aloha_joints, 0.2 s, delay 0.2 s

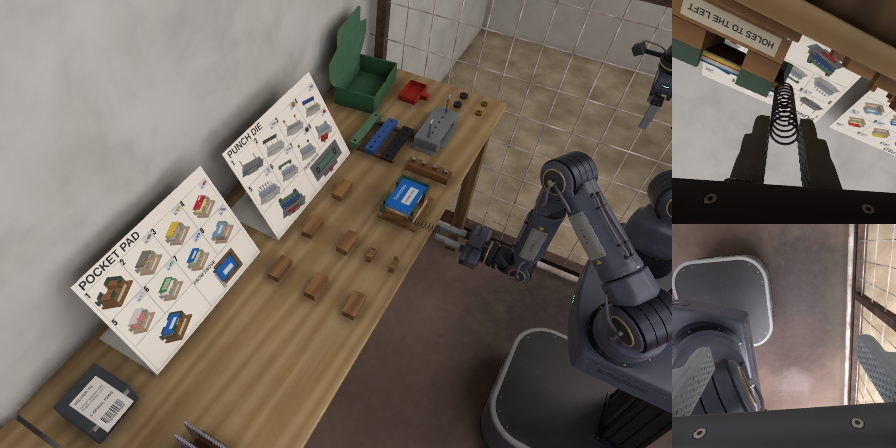R joints -13 -29 -5 105 -23 106 2, 201 -326 353, 0 0 -100, 0 -100 0, 110. L joints -39 75 -24 117 29 -88 25, 550 67 66, 100 -1 0, 1 94 -34, 21. Torso joints 495. Base. Camera 342 1005 1196, 32 -55 -77, -86 -50 0
[-0.674, 1.317, -0.417, 2.050, 0.508, -1.543, 0.444, 0.19, -0.219, -0.507, -0.087, 1.829, -0.405, 1.849, 0.038, 1.00, 0.495, 0.000, 0.000, 0.000]

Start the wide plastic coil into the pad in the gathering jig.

[-0.914, 1.450, -0.659, 2.052, 0.626, -1.368, -0.267, 0.17, -0.219, -0.506, -0.087, 1.827, -0.405, 1.851, 0.038, 1.00, 0.494, 0.000, 0.000, 0.000]
